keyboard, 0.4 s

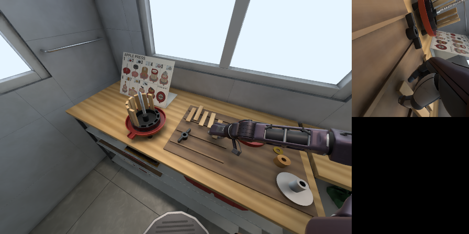R 201 495 363, 21 90 38, -88 0 48, 19, tips 12 17 105, 13 62 105, 6 36 62, -8 34 55, -18 33 50. Base. Camera 524, 0 70 71, 100 0 0

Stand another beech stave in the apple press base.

> f7 s1 x1 thumb 0 3 0 index 0 -3 0
